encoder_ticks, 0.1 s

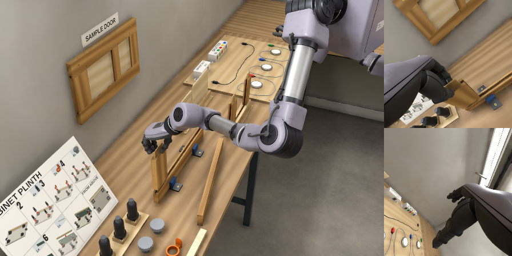R joints -33 5 134 122 30 -150, 391 -295 1224, 58 -59 -57, 76 12 64, 96, tips 15 -12 123, 26 105 124, 5 106 125, -16 106 122, -40 102 103. L joints -26 39 106 10 -41 39, 378 473 1097, 7 2 -100, -96 -26 -7, 15, tips 14 -33 124, 22 -62 126, 5 -62 125, -12 -62 121, -30 -56 109. Torso joints 783. Base. Camera -459 1209 2010, 55 -59 -60, -73 -68 1
1671,2100,3574,3431,2394,338,96,15,-12,123,26,105,124,5,106,125,-16,106,122,-40,102,103,1753,2488,3256,2164,1577,2492,15,14,-33,124,22,-62,126,5,-62,125,-12,-62,121,-30,-56,109,783,0,0,2048

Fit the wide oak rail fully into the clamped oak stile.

1671,2100,3573,3431,2394,339,96,15,-12,123,26,105,124,5,106,125,-16,106,122,-40,102,103,1780,2481,3263,2204,1513,2459,32,15,-24,124,23,-71,125,5,-73,125,-13,-73,121,-32,-67,109,783,0,0,2048
